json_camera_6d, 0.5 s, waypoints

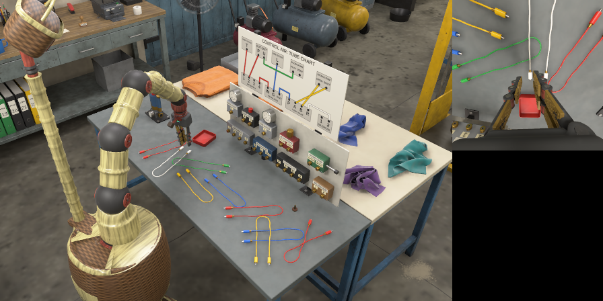R -206 -46 2180, 8 74 67, -84 -31 44, 26. Base. Camera 1394, -2 -79 -61
{"arm": {"position": [-0.206, -0.046, 2.180], "rotation": [-0.532, 0.599, -0.599, -0.843, -0.311, 0.439], "gripper": 0.026}, "base": [0.000, 0.000, 0.000]}

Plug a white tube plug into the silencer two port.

{"arm": {"position": [-0.208, -0.012, 2.226], "rotation": [-0.524, 0.608, -0.597, -0.848, -0.308, 0.431], "gripper": 0.026}, "base": [0.000, 0.000, 0.000]}
